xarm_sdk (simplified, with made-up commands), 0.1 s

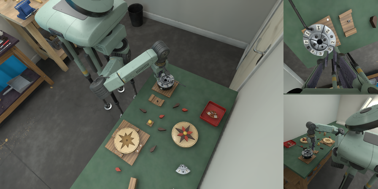R 526 -14 130, -8 2 -100, -43 -90 2, 13. Base. Camera 838 -528 996, -34 35 -87, 84 54 -11
arm.set_servo_cartesian([526.1, -13.7, 130.1, 178.8, 4.7, -25.5])
arm.set_gripper_position(95)
base.move(0.0, 0.0, 0.0)

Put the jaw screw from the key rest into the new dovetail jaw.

arm.set_servo_cartesian([551.0, -64.6, 129.1, 177.8, 14.2, -16.6])
